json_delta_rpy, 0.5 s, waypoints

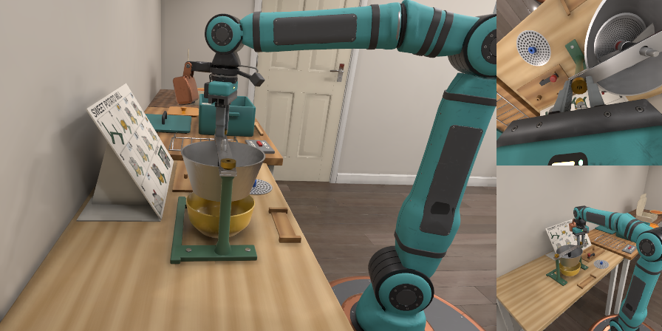R 547 -124 209, -1 0 -100, 25 97 0, 27. Camera 575 724 425, -11 -93 -34, -99 9 8

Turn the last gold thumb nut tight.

{"arm": {"position": {"x": 2.5, "y": -0.7, "z": 0.8}, "rotation": {"roll": 0.1, "pitch": -0.5, "yaw": -73.0}, "grip": 0.00}}
